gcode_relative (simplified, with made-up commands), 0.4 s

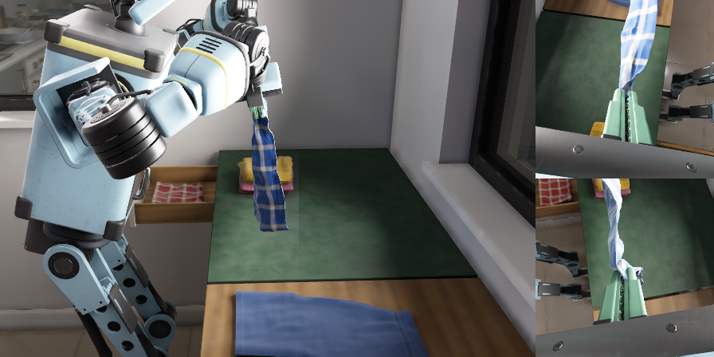R 358 -203 1198, 13 62 -77, 99 0 17, 2. L 357 202 1198, 14 -62 -77, -98 -1 -18, 2. Base. Camera 328 -1394 1533, 4 92 -38, 100 -4 0

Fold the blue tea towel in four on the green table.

T1 G91 G1 X-7.9 Y-5.8 Z-44.6 A-0.3 B-0.4 C-0.1 S0.4
T2 G91 G1 X-7.2 Y5.4 Z-44.4 A0.3 B-0.4 C0.0 S5.2
